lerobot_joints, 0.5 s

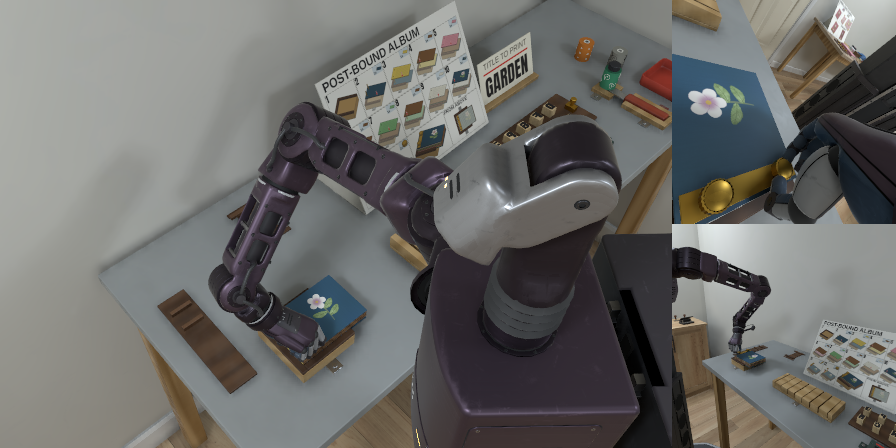R joints 66 58 -117 97 -80 69 44, 267 -281 858, 0 0 -100, -98 19 0, 8, tips 14 24 90, 15 52 92, 6 37 61, -9 34 54, -18 33 49. Torso joints 803. Base. Camera 214 313 1895, -1 -64 -77, -100 2 0
{"j1.pos": 66.0, "j2.pos": 58.2, "j3.pos": -117.4, "j4.pos": 96.9, "j5.pos": -79.8, "j6.pos": 68.9, "j7.pos": 43.7, "grip.pos": 9, "thumb_x.pos": 14.0, "thumb_y.pos": 24.3, "thumb_z.pos": 90.0, "index_x.pos": 14.8, "index_y.pos": 52.0, "index_z.pos": 91.6, "middle_x.pos": 5.6, "middle_y.pos": 36.8, "middle_z.pos": 60.8, "ring_x.pos": -8.7, "ring_y.pos": 34.3, "ring_z.pos": 54.3, "little_x.pos": -17.9, "little_y.pos": 33.2, "little_z.pos": 48.6, "t1.pos": 803.1, "forward.pos": 0.0, "left.pos": 0.0, "turn_left.pos": 0.0}

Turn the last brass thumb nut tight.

{"j1.pos": 58.9, "j2.pos": 70.9, "j3.pos": -112.0, "j4.pos": 96.6, "j5.pos": -58.3, "j6.pos": 45.0, "j7.pos": 64.3, "grip.pos": 0, "thumb_x.pos": 15.0, "thumb_y.pos": 30.5, "thumb_z.pos": 87.9, "index_x.pos": 15.9, "index_y.pos": 44.0, "index_z.pos": 88.5, "middle_x.pos": 5.6, "middle_y.pos": 36.8, "middle_z.pos": 56.5, "ring_x.pos": -8.6, "ring_y.pos": 34.3, "ring_z.pos": 50.5, "little_x.pos": -17.3, "little_y.pos": 33.7, "little_z.pos": 44.9, "t1.pos": 803.3, "forward.pos": 0.0, "left.pos": 0.0, "turn_left.pos": 0.0}
